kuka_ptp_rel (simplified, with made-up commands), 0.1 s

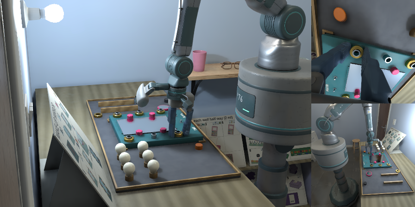R joints -8 49 123 -3 5 104, 467 58 44, 5 0 -100, 100 -6 5, 34. Torso joints 356. Base. Camera 948 1399 663, -28 -90 -34, -96 29 1

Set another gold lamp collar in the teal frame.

PTP_REL {A1 0.10, A2 -0.15, A3 0.41, A4 1.27, A5 -0.68, A6 -1.32}
GRIP(44.1)
